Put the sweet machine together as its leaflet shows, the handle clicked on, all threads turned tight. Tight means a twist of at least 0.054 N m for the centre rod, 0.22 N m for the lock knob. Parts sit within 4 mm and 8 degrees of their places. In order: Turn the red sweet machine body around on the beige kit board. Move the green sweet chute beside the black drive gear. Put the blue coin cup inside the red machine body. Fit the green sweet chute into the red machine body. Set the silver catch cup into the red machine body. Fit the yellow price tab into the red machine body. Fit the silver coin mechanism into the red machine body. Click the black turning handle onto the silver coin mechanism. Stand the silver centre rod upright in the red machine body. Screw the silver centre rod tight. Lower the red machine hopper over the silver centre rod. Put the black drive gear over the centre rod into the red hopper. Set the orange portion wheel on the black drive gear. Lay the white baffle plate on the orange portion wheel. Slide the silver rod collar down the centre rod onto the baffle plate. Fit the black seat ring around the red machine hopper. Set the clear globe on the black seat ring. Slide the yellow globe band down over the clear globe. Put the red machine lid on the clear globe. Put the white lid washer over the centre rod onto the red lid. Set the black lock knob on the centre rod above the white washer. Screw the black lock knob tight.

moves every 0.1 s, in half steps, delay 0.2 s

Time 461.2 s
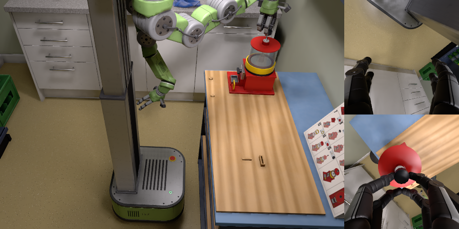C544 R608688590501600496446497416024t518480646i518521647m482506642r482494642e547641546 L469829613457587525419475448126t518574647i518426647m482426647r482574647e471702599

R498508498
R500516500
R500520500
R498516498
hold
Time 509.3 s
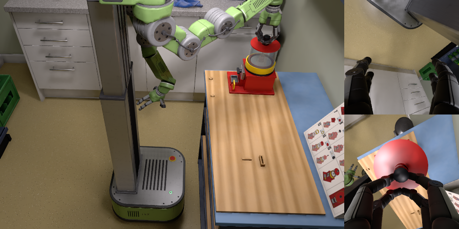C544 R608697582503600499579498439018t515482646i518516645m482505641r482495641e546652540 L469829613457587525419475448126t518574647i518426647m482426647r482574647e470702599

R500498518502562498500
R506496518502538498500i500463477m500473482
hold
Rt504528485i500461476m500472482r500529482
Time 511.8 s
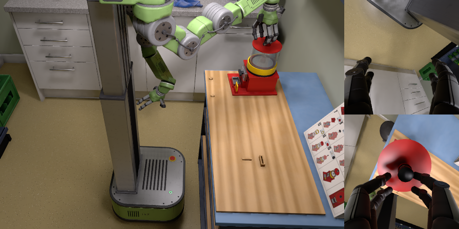C544 R608697585503600499551498414044t518470647i518530647m482530646r482471647e544649541 L469829613457587525419475448126t518574647i518426647m482426647r482574647e470702599

R501496494500492500500
R507496491500482500500
R513494489500468500500
R513496487500458500500
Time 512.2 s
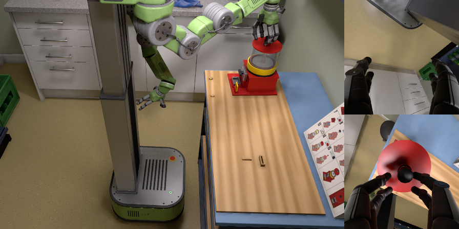C544 R609696584503600499559498419044t518470647i518530647m482530646r482471647e545648541 L469829613457587525419475447126t518574647i518426647m482426647r482574647e470702599

R509496489500460500500
R503498494500470500500
hold
hold
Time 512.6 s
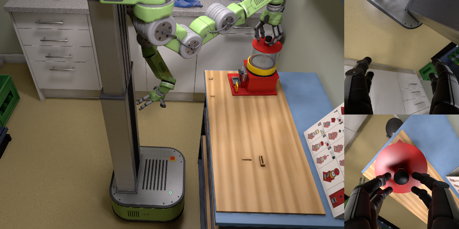C544 R611696583503600500577498436044t518470647i518530647m482530646r482470647e547649540 L469829613457587525419475447126t518574647i518426647m482426647r482574647e470702599

hold
Rt500505500i500494500m500495500r500506500
Rt500511500i500489500m500489500r500512500
Rt500511500i500489500m500489500
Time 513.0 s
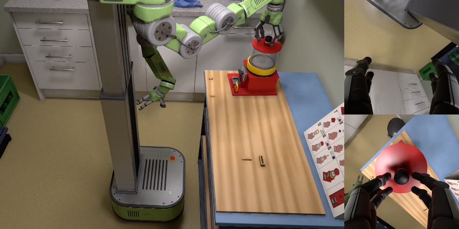C544 R611696583503600500577498437042t518471647i518529647m482529646r482471647e547649540 L469829613457587525419475448126t518574647i518426647m482426647r482574647e470702599

Rt500510497i500486496m500486496r500514495
Rt500521491i500470486m500471487r500529486
R498500496t500530483i500458474m500462476r500539475
Rt500528486i500461478m500473484r500527484
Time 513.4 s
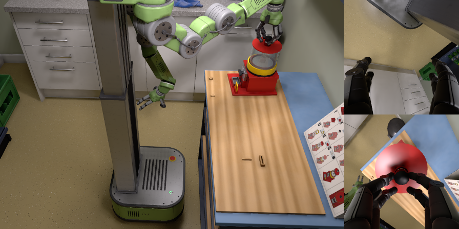C544 R611696583503600500577498436025t518479646i518521646m482511643r482490643e547649540 L469829613457587525419475447126t518574647i518426647m482426647r482574647e470702599

Rt500528487i500462480m500479489r500521489
R498496496500506498500t500526488i500463481m500481490r500519490
R496496498500520498500t500525489i500464482m500482491r500518491
R494496499500532500500t500524490i500466484m500483491r500516491
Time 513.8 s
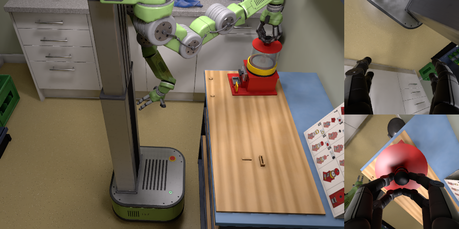C544 R611696583503600500575497434024t518480646i518520646m482506641r482496641e547649540 L469829613457587525419475447126t518574647i518426647m482426647r482574647e470702599

R492498501502540500500t500522491i500468485m500485492r500515492
R492498501500542500500t500521492i500470487m500487494r500513494
R490496499500542500500t500518493i500472488m500488495r500511495
R490498499500536500500t501517494i500474489m500490496r500509496
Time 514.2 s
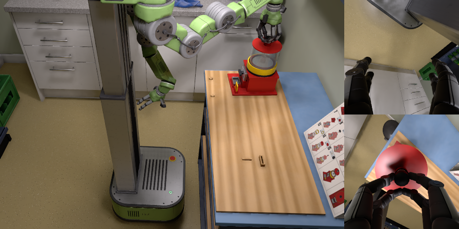C544 R611696584503600500558498418023t518481646i518520646m482506641r482496641e546647541 L469829613457587525419475447126t518574647i518426647m482426647r482574647e470702599

R490498499500528500500t501515495i500476491m500492497r500507497
R490498497500520500500t501513495i500479492m500495498r500505498
Rt501512496i500481494m500497499r500503499
R492498497t501510497i500484495m500499500r500500499
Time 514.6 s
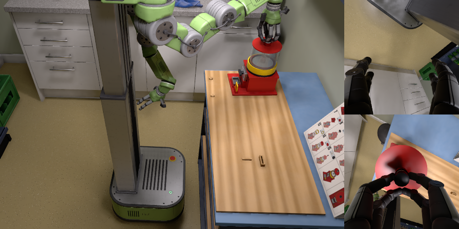C544 R610696585503600499541498409024t518481646i518521646m482507642r482495642e546645541 L469829613457587525419475448126t518574647i518426647m482426647r482574647e470702599

Rt501509497i499486495m500501500r500499500
Rt500508498i499487496m500503501r500497501
Rt500507497i499489496m500504501r500497501
Rt500507498
Rt500515494i499478491m500491496r500508496
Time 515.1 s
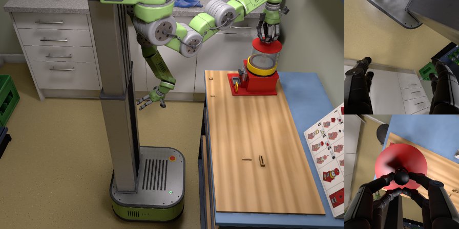C544 R610696585503600499539498408025t518480647i518521647m482509643r482492643e546645541 L469829613457587525419475448126t518574647i518426647m482426647r482574647e470702599

Rt500525488i499464481m500476487r500523487
Rt500533482i499455472m500468479r500531479
hold
R494498499500504500500t500533482i499454471m500471480r500529480
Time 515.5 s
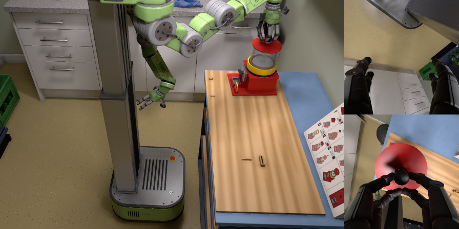C544 R610696585503600499539498408023t518481646i518520646m482506641r482496641e546645541 L469829613457587525419475448126t518574647i518426647m482426647r482574647e470702599

R494498499500512498500r500528481
R494498501500520498500
R494498501500522500500
R494498501500522500500
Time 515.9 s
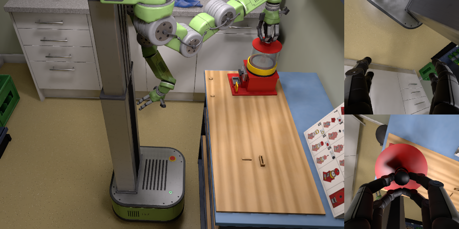C544 R610696585503600499532498405022t517482646i518520646m482506641r482496641e545645541 L469829613457587525419475447126t518574647i518426647m482426647r482574647e470702599

R494498501500522500500
R494498499500518500500
R494498499
hold
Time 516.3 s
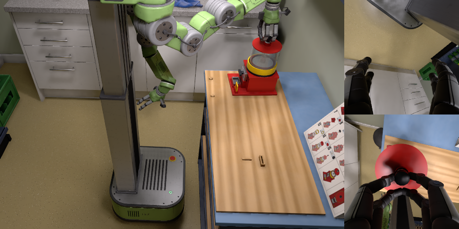C544 R610696586503600498519497402022t516482646i518520646m482506641r482496641e546643542 L469829613457587525419475448126t518574647i518426647m482426647r482574647e470702599

Rt503532483i499454471
Ri498454471
Ri498454471
Ri498454471
Rt501517493i499474489m500484492r500515492
Rt499500500i500499500m500499500r500501500
Rt500499500i500501500m500501500r500499500
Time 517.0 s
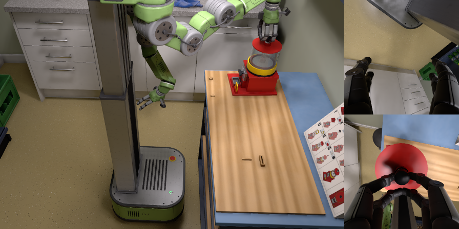C544 R610696586503600498519497402023t517481646i518520646m482506642r482496641e545643542 L469829613457587525419475448126t518574647i518426647m482426647r482574647e470702599

Rt500499500i500501500m500501500r500499500
Rt501499499i500501499m500501499r500499499
Rt500498500i500502500m500502500r500498500
Rt501491500i500508500m500514502r500485503
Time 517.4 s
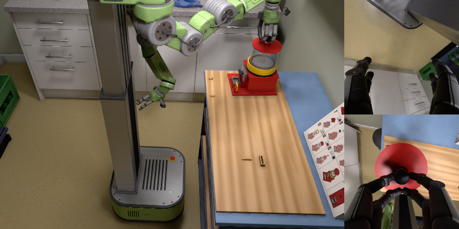C544 R609696586503600498518497402029t517479646i518523646m482508642r482493641e545643542 L469829613457587525419475448126t518574647i518426647m482426647r482574647e470702599

Rt501487500i500512500m500520503r500479504
Rt501491500i500509500m500519503r500479504
Ri500503500m500513502r500486502
Rm500507502
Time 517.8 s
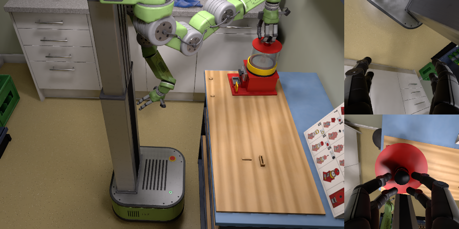C544 R609696586503600498518497402049t518468646i518533647m482525645r482476645e546643542 L469829613457587525419475448126t518574647i518426647m482426647r482574647e470702599

Rr500496501
hold
Rm500501500
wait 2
R498478498 Le512496499
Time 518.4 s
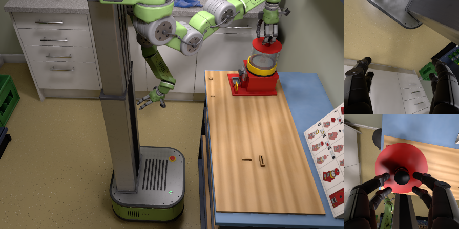C544 R609696586503600498518497402049t518467646i518532647m482532647r482468647e546643542 L469829613457587525419475448126t518574647i518426647m482426647r482574647e470702599

R498456498
R498440498
R496438496
R496438496
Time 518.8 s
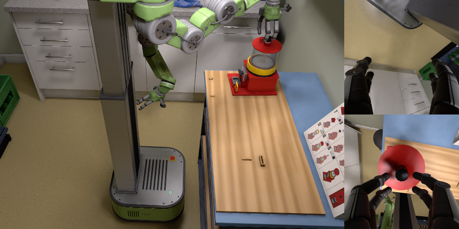C544 R610687586503600498518498402049t518467646i518532647m482532647r482468647e546637542 L469829613457587525419475448126t518574647i518426647m482426647r482574647e472702599

R496448496
R498470498
R498488498500502500500
hold
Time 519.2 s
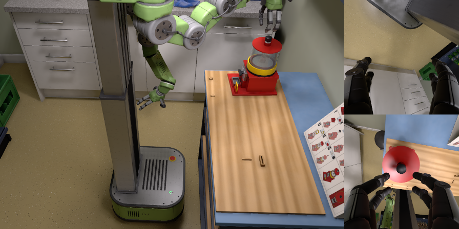C544 R609679586503600498517497402049t518467646i518532647m482532647r482468647e546631542 L469829613457587525419475448126t518574647i518426647m482426647r482574647e472702599

hold
R498498478500484500500e501520488 Le514494499
R498498458500468500500
R499500448502462500500
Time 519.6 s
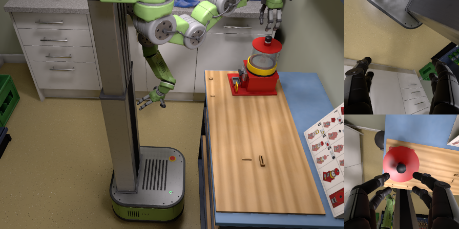C544 R609679585503600498521497402049t518467646i518532647m482532647r482468647e546633542 L469829613457587525419475448126t518574647i518426647m482426647r482574647e473701599

R501500448500462500500
R499498450500462500500
R500498452500462500500
R498500452500460500500
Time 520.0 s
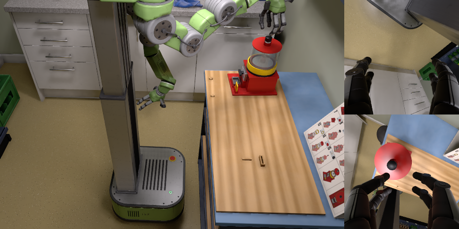C544 R610679573504600500550498414049t518467646i518532647m482532647r482468647e545638535 L469829613457587525419475447126t518574647i518426647m482426647r482574647e474701599

R499500450498460500500
R499498450498462500500
R499498450500462500500
R499500450500462502500
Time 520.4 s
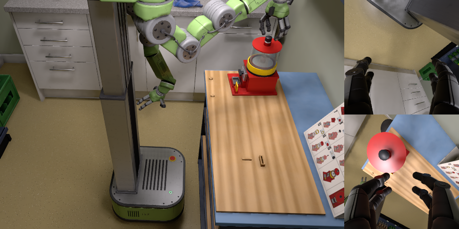C544 R610679564504600500571497429049t518467646i518532647m482532647r482468647e544642530 L469829613457587525419475448126t518574647i518426647m482426647r482574647e474701599

R499500450500462502500
R499498450500462500500
R498498452500462500500
R498498452498462500500
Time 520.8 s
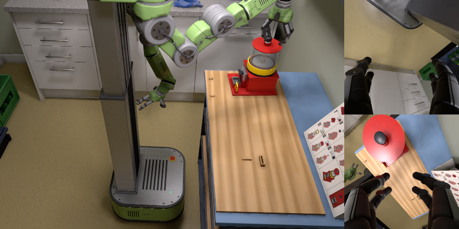C544 R611679554503600502588498452049t518467646i518532647m482532647r482468647e543644524 L469829613457587525419475447126t518574647i518426647m482426647r482574647e474701599

R500500456498466500500
R499500470500478500500
hold
hold
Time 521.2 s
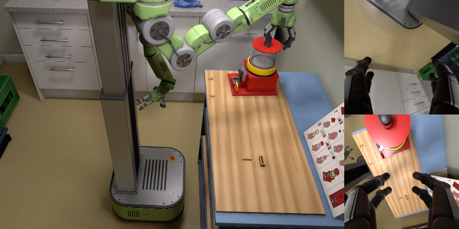C544 R611679545503600502597498474049t518467646i518532647m482532647r482468647e542646520 L469829613457587525419475447126t518574647i518426647m482426647r482574647e474701599

hold
hold
hold
R498498500
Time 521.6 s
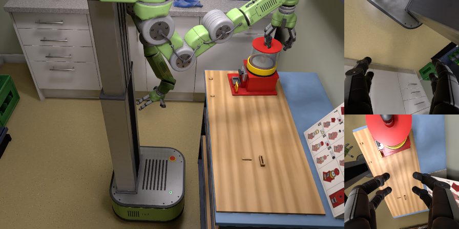C544 R611679546503600502597498474049t518467646i518532647m482532647r482468647e542646520 L469829613457587525419475448126t518574647i518426647m482426647r482574647e474701599

hold
hold
hold
hold
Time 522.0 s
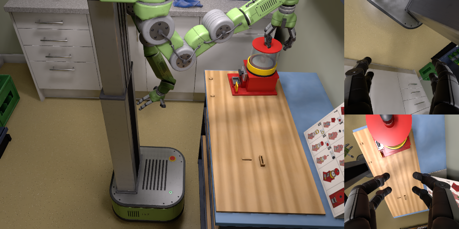C544 R611679546503600502596498474049t518467646i518532647m482532647r482468647e542645520 L469829613457587525419475447126t518574647i518426647m482426647r482574647e474701599

hold
hold
hold
hold
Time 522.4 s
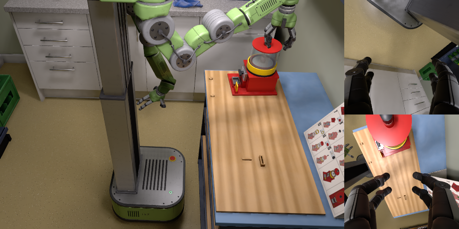C544 R611679546503600502596498474049t518467646i518532647m482532647r482468647e542645520 L469829613457587525419475448126t518574647i518426647m482426647r482574647e474701599

done
